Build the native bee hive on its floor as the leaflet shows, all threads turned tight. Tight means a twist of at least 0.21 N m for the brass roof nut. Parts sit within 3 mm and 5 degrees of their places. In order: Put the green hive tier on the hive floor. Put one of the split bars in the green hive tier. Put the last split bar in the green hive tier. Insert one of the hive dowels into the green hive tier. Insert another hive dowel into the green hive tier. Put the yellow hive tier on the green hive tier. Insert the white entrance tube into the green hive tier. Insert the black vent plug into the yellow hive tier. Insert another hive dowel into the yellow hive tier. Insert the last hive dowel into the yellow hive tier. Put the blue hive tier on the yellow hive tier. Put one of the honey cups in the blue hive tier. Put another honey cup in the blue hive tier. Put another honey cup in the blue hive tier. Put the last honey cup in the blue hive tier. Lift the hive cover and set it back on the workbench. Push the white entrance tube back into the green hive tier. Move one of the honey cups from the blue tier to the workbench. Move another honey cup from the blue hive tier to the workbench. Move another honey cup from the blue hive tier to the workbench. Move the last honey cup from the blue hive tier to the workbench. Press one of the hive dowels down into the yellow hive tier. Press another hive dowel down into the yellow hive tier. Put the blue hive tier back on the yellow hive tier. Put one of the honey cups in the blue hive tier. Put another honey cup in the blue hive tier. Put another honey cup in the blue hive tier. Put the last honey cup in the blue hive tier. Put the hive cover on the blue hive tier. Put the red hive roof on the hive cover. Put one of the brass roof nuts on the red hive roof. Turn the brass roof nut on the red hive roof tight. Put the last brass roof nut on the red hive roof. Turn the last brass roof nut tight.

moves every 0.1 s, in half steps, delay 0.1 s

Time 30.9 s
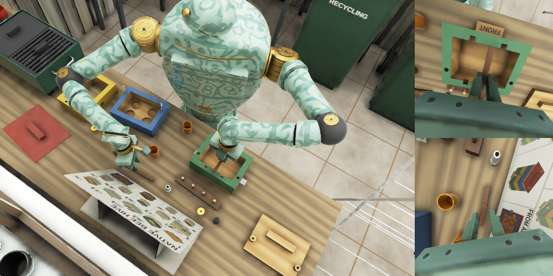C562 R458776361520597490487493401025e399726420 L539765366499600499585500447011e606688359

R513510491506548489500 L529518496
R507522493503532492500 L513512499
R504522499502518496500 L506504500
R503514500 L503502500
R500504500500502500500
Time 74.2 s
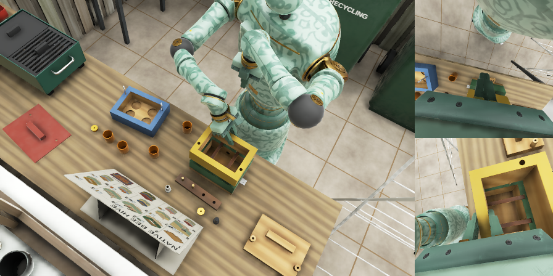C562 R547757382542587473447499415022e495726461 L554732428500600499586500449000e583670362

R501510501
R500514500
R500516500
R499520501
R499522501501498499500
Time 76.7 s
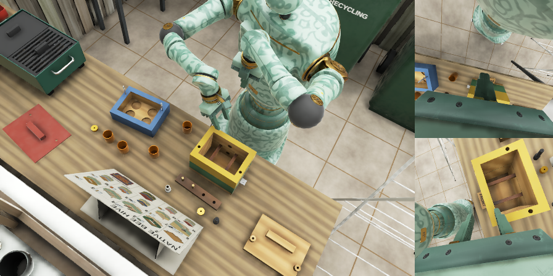C562 R533747397534591476436504423046e483716472 L554732427499600500586500449006e583671361

R422522589516520509500e459486583 L444500432505464509500
R426532582516520509500e468494578 L435498421505458512500
R440534570515518508500e477500564 L429498416505454512500
R456528553511514506500 L428498414505454512500
R476518530 L428500411508454512500
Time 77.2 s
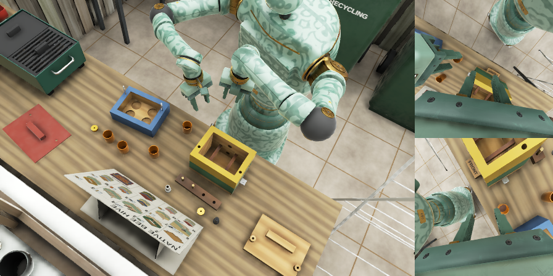C562 R514752418523596483423508437046e473713492 L539732410491600503597510478036e592675354

L428500411509454513500
L430500413511454512500
L430498413512454511500
L428498414512454511500
L428500414514456509500
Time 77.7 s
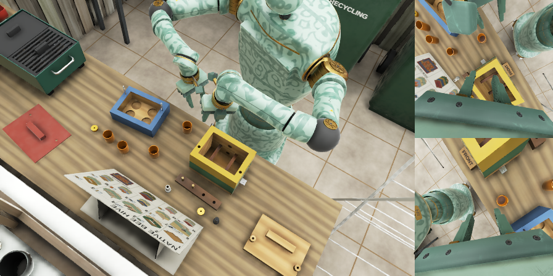C562 R511755422521597485421508439046e472714496 L521732388480598507596519520036e596682350

L429508416514454509500
L433522420515454511500
L441548432515454511500
L448570442518456511500e483550496
L453584448519456510500e485558498
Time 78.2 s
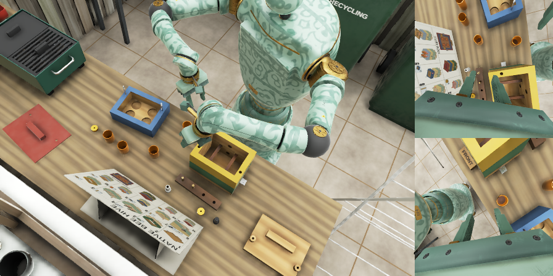C562 R511755422521597485421508439046e472714496 L503737366469594510579520559036e592690349

L455586449521458508500
L456586451522458507500
L455586449522458507500
L455584449521458508500
L459580454519462510500
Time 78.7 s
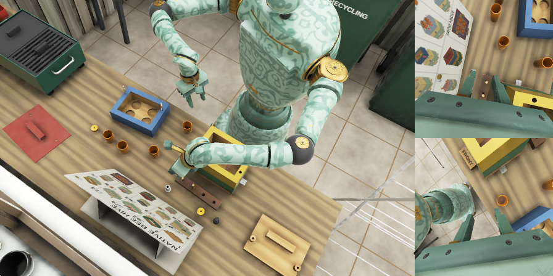C562 R511755422521597485421508439046e472714496 L491759352459590514550509586036e586706350

L470566470514472506500
L482550483507484505500
L490528495
L497514500501498501500
hold
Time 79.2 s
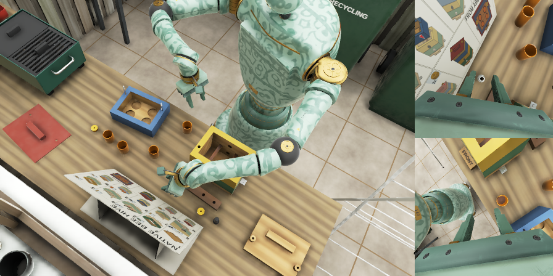C562 R511755422521597485421508439046e472713496 L485775345452587515531501595036e581717354

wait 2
L500498500
hold
R503498503
hold
R503498503
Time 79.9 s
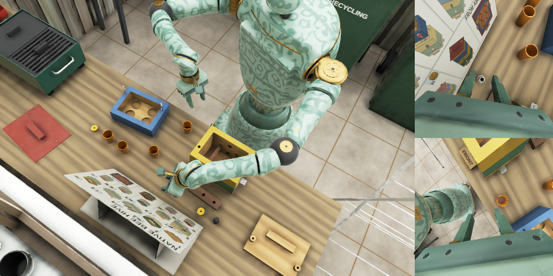C562 R511755422521597485421508439046e472713496 L484775345452586515530500595036e581718355

R501498501
hold
L501502501
L501522501
L501542501
L501552501
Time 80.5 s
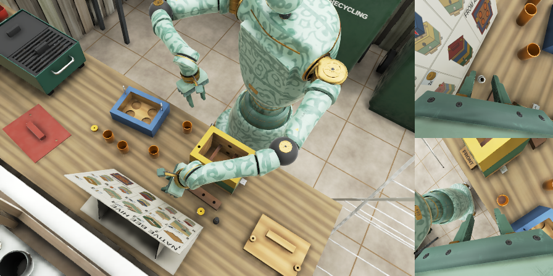C562 R512754422521597485421508439046e472713496 L485778345452586515530500595036e580719355

L501546501
L501528501
hold
hold
L501498501500498500500
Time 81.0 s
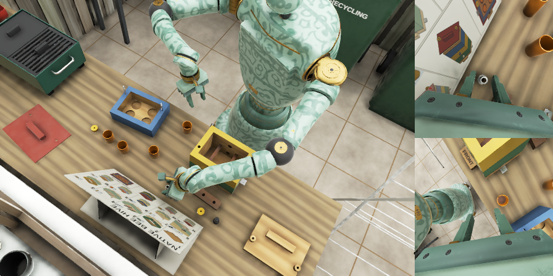C562 R512754422521597485421508439046e472713496 L484786345452586515530500595036e579724357

hold
hold
L501498501500500500464
hold
hold
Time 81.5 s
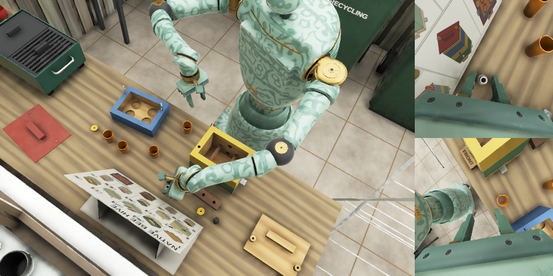C562 R512754422521597485421508439046e472713496 L484786345452586515529500596018e579724357

hold
R501498499500502500500
R509494489496514496500
R518492478489528488500 L501492499
R526488469484540482500 L503468500503500500500
R529484463481546479500 L507444505509498498500
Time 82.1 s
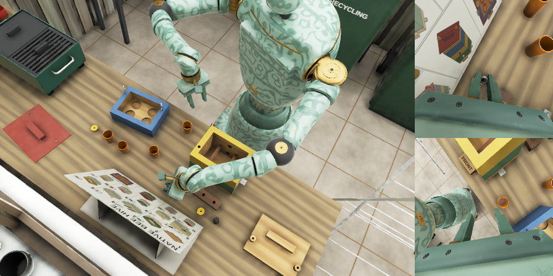C562 R513754420523595480416509447046e472714496 L485786345452586515529500596014e579724357

R532482461480548478500 L516428512526494490500
R530482459480548475500 L527422521541490482500
R530482459480548472500 L533418524551488479500
R532482461480546469500 L537416526555488477500
R530482462481544466500 L537416526555488477500
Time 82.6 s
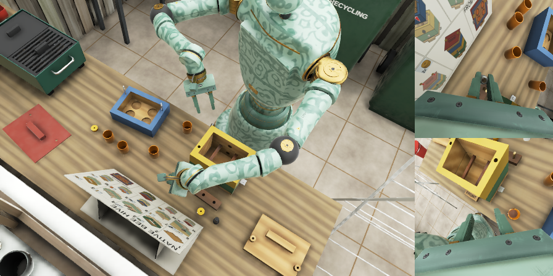C562 R521750410528584454404523483046e473720498 L489769348459585534522473594014e580715355

R530480462482542465500 L537416529554490476500
R530480462482540462500e514550495 L541422530552490472500
R530480462482538459500 L548434532553492469500
R530480462482534457500 L560456537553492469500
R530478462483532454500 L574474544551494467500
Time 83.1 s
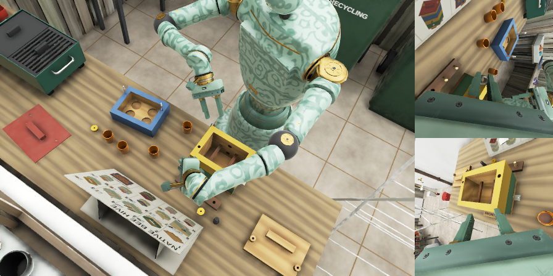C562 R529745399531565430416553512046e476731497 L500749355472568567502430572014e578709355

R530480459484532455500 L584486546550496466500
R526484455485528460500 L584490546550498466500
R515494454490518474500 L583492544549500464500
R505504458495508488500 L580490541546500467500
R501504472 L563490535535500474500
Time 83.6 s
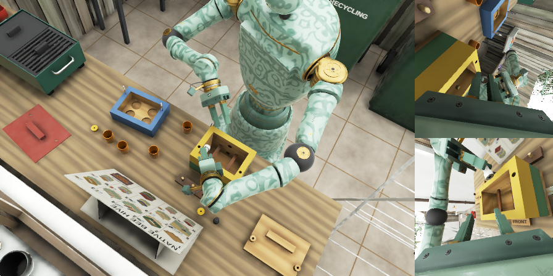C562 R535741388532544416445581521046e484745492 L520745366486540591475410535014e593716348

R504502486499502499500 L545494526526500482500
R500500497 L523498517516500488500
R500500500 L511498509
hold
hold
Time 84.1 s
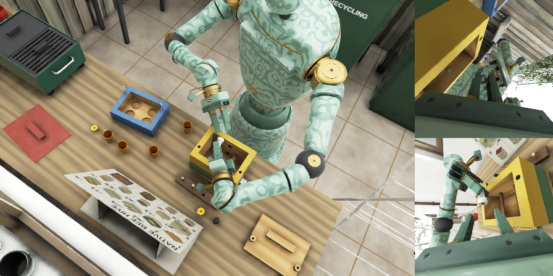C562 R535742384531542415447582521046e486746489 L530743372490522597461409517014e602721346

hold
hold
R501504486499498501500
R501510472
R502510463
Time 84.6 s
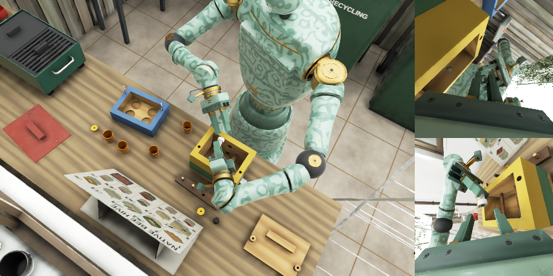C562 R535742382532542415446582520046e486746489 L530743372490522597461409517014e602721346

R500508467
R500504482
hold
hold
R501498501500500500460
R501498501500500500460
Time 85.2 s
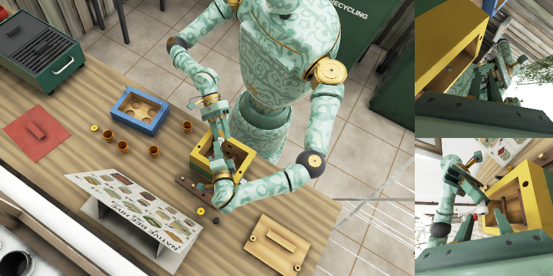C562 R535744376532542415446582520046e488746484 L530743372490522597462409517014e602721346

R501498501500500500462
hold
hold
hold
L501500501500500500522
hold
